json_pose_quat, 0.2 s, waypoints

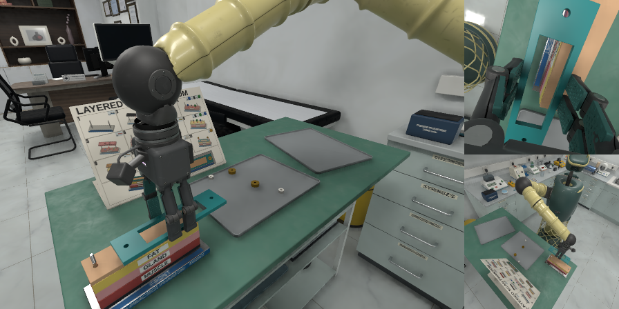R 674 165 149, 1 -1 -100, 97 -25 1, 55. Camera 404 385 431, 48 -75 -44, -85 -53 -2
{"arm": {"position": [0.674, 0.165, 0.149], "rotation": [0.004, 0.791, 0.611, 0.000], "gripper": 0.055}}

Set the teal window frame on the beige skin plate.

{"arm": {"position": [0.688, 0.175, 0.147], "rotation": [0.004, 0.792, 0.611, 0.000], "gripper": 0.044}}
